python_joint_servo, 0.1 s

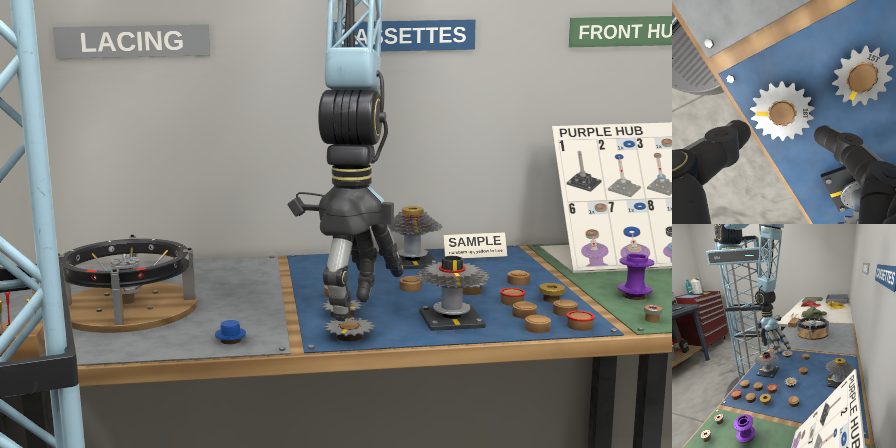R joints -43 74 -4 120 -16 -15 9, 392 260 67, 0 0 -100, 67 74 0, 64, tips 0 -46 176, 30 124 157, 0 41 178, -30 123 159. Torso joints 926. Base. Camera -48 -920 489, 32 92 -24, 94 -33 -2
arm.servo_j([-0.744, 1.289, -0.073, 2.100, -0.278, -0.257, 0.159])
arm.gripper.move(0.064)
arm.move_thumb(0.000, -0.046, 0.176)
arm.move_index(0.030, 0.124, 0.157)
arm.move_middle(0.000, 0.041, 0.178)
arm.move_ring(-0.030, 0.123, 0.159)
torso.move(0.926)
base.move(0.000, 0.000, 0.000)

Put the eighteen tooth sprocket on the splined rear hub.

arm.servo_j([-0.751, 1.308, -0.074, 2.089, -0.273, -0.265, 0.161])
arm.move_thumb(0.000, -0.044, 0.176)
arm.move_middle(0.000, 0.043, 0.178)
arm.move_ring(-0.030, 0.125, 0.157)
torso.move(0.927)
